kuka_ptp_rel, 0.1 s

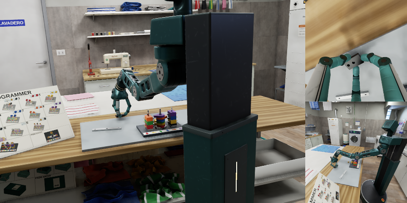R joints 17 63 43 18 -70 153, 706 -163 40, 0 -1 -100, -99 -16 0, 31, tips 0 -24 152, 20 11 152, -21 12 151. Torso joints 558. Base. Camera -602 658 473, 75 -61 -23, -64 -77 -5

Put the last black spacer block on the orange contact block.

PTP_REL {A1 0.00, A2 -0.09, A3 -0.20, A4 0.03, A5 0.27, A6 -0.09}
GRIP(15.5)
SET_torso({t1 5.5})
